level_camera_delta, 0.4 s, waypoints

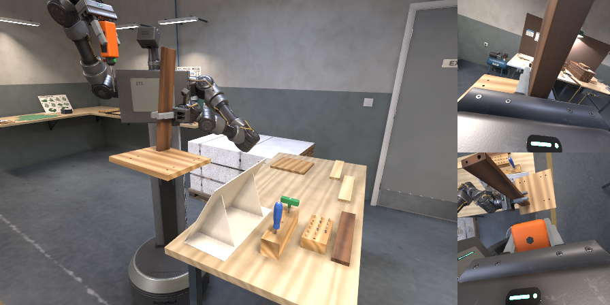R -393 -97 903, 39 90 -18, -41 0 -91, 42. L -249 144 877, -45 -6 -89, -89 -7 45, 17. Base. Camera 636, 0 30 95, 100 -1 0

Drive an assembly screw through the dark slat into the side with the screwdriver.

R500498502500500500490 L657452481498463504484 B500500500
